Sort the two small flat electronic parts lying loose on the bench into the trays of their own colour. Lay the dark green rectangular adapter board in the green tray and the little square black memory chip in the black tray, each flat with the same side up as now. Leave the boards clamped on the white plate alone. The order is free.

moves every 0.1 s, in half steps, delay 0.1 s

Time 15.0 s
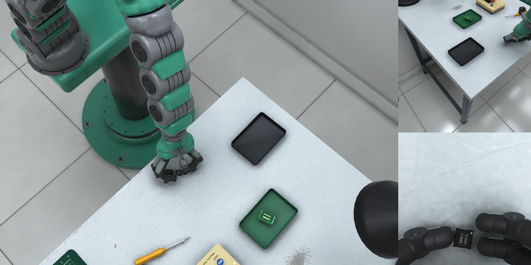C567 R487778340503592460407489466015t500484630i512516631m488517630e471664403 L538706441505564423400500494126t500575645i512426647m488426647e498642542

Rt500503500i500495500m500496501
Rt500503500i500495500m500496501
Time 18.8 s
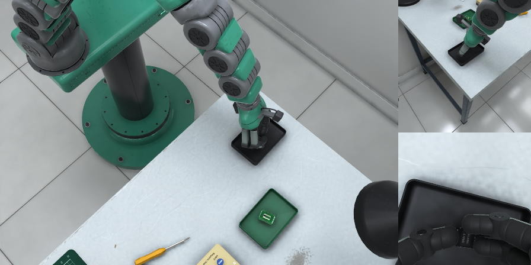C567 R542775364530592473456489411007t500486630i512506629m488515631e485665406 L538706441505564423400500494126t500575645i512426647m488426647e498642542

R500516500
R500508500
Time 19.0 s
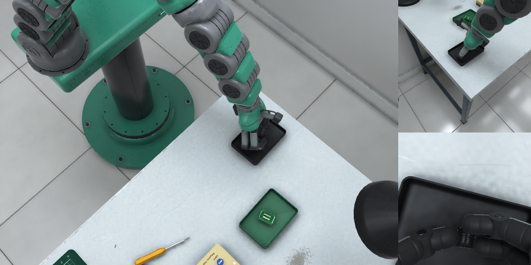C567 R542777364530592473456489411007t500486630i512506629m488515631e486666406 L538706441505564423400500494126t500575645i512426647m488426647e498642542

hold
Rt500503498
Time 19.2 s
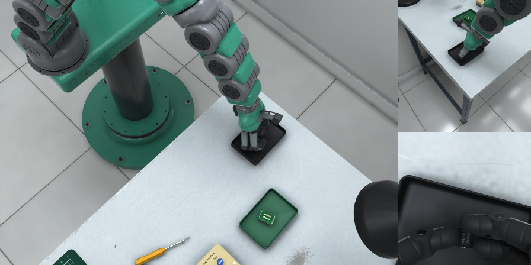C567 R542777364530592473456489411007t500486630i512506629m488515630e486666406 L538706441505564423400500494126t500575645i512426647m488426647e498642542

Rt500504498i500499500
Rt500502499i500500501m500497499
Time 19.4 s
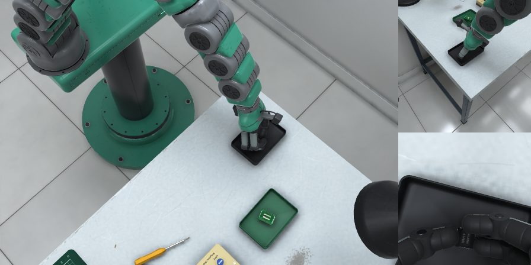C567 R542777364530592473456489411007t500486630i512506629m488515630e486666406 L538706441505564423400500494126t500575645i512426647m488426647e498642542

Rt500501500i500500501m500499500
Rt500499500i500501500m500501500
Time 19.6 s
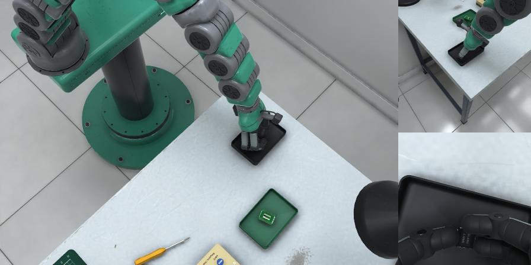C567 R542777364530592473456489411007t500486630i512506630m488515630e486666406 L538706441505564423400500494126t500575645i512426647m488426647e498642542

Rt500498500i500502499
Rt500497500i500503499m500503500
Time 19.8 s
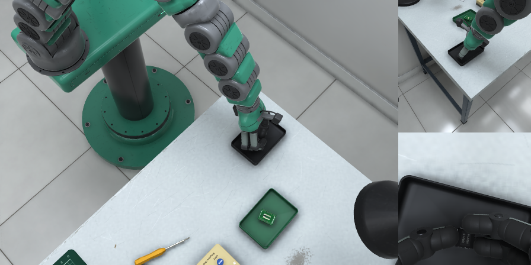C567 R542777364530592473456489411009t500485630i512507629m488515630e486666406 L538706441505564423400500494126t500575645i512426647m488426647e498642542

Rt500497500i500503500m500504500
Rt500495500i500508501m500507501
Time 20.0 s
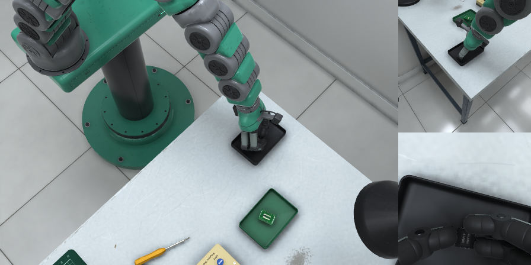C567 R542777364530592473456489411013t500483630i512509629m488517630e486666406 L538706441505564423400500494126t500575645i512426647m488426647e498642542

Ri500510501m500508501
Rt500496500m500507501
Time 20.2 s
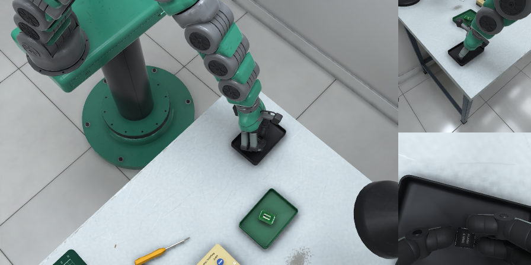C567 R542777364530592473456489411019t500481630i512513630m488520630e486666406 L538706441505564423400500494126t500575645i512426647m488426647e498642542

Rm500506500
R500498500t500498499
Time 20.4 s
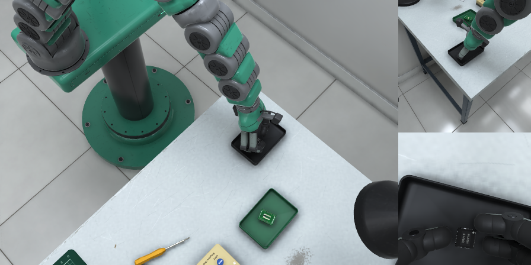C567 R542777364530592473456489411024t500480630i512517630m488524631e486666406 L538706441505564423400500494126t500575645i512426647m488426647e498642542

R500484500i500501500
R498466500t500500499m500497500
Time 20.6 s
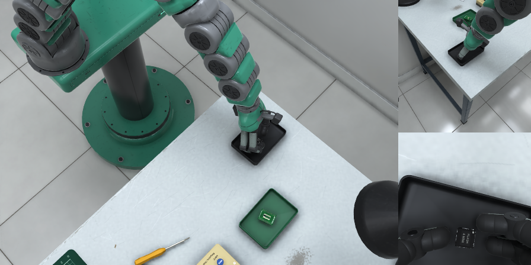C567 R542776364530592473456489411026t500479629i512518630m488526631e486665406 L538706441505564423400500494126t500575645i512426647m488426647e498642542

R493442503t500501500i500501500m500495500
R486426508500498498500m500493500
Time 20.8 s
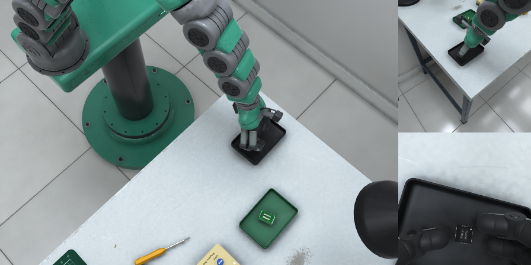C567 R541768364531591473456489411024t500479629i512519630m488523631e483662407 L538706441504564423400500494126t500575645i512426647m488426647e498642542

R473420513501498496500
R462424519501500496500
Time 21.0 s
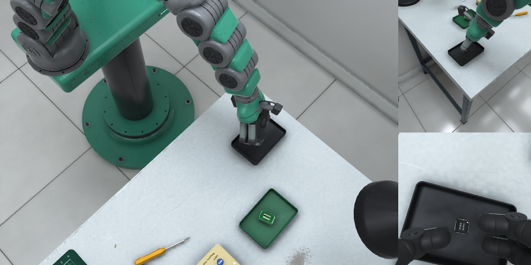C567 R537760366532591474456490411023t500480629i512519630m488520631e477656409 L538706441504564423400500494126t500575645i512426647m488426647e498642542

R459426523501502496500
R463436521501500496500
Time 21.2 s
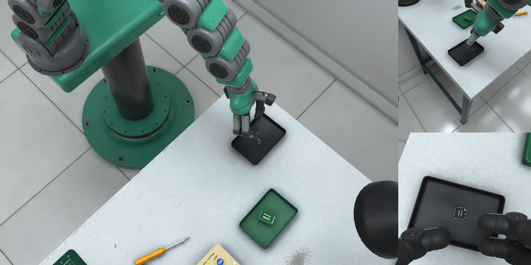C567 R534754368533591474456490411022t500480629i512519630m488519630e471650412 L538706440504564423400500494126t500575645i512426647m488426647e498642542

R471450515501500496500
R480468508
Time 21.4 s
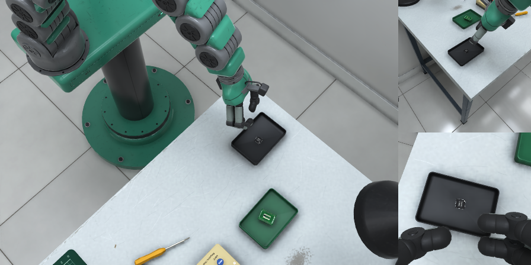C567 R530748370535590474456491411022t500480629i512519630m488519630e465646414 L538706441504563423400500494126t500575645i512426647m488426647e498642542

R489482504
hold
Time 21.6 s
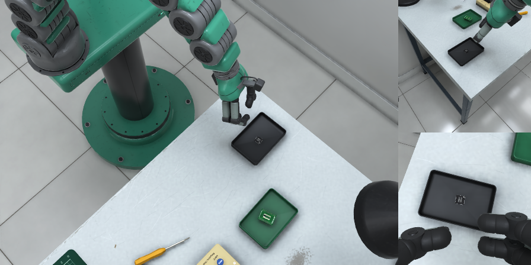C567 R529746370535590474456491411022t500480629i512519630m488519630e463644415 L538706441504564423400500494126t500575645i512426647m488426647e498642542

R500500500
hold
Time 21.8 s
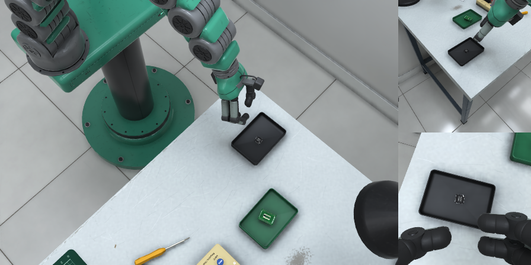C567 R529746370535590474456491411022t500480629i512519630m488519630e463644415 L538706441505564423400500494126t500575645i512426647m488426647e498642542

hold
hold
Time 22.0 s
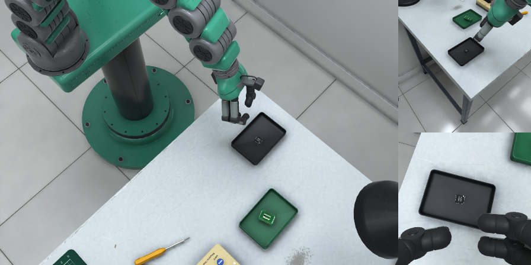C567 R529746370535590474456491411022t500480629i512519630m488519630e463644415 L538706441505564423400500494126t500575645i512426647m488426647e498642542

hold
hold
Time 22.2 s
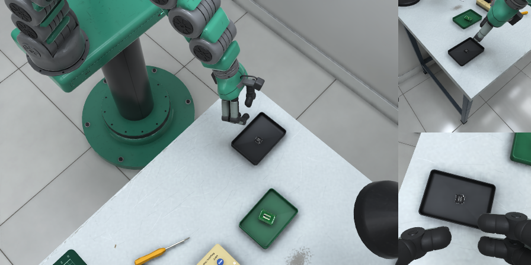C567 R529746370535590474456491411022t500480629i512519630m488519630e463644415 L538706441504564423400500494126t500575645i512426647m488426647e498642542

hold
hold
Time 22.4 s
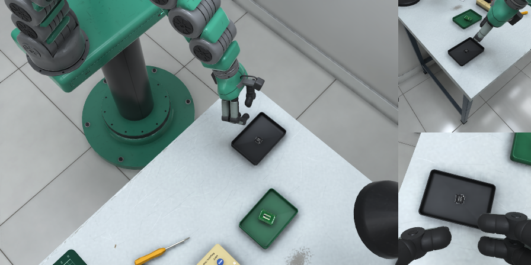C567 R529746370535590474456491411022t500480629i512519630m488519630e463644415 L538706441505564423400500494126t500575645i512426647m488426647e498642542

hold
hold
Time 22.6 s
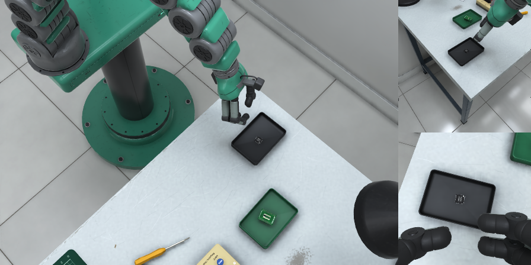C567 R529746370535590474456491411022t500480629i512519630m488519630e463644415 L538706441505564423400500494126t500575645i512426647m488426647e498642542

done
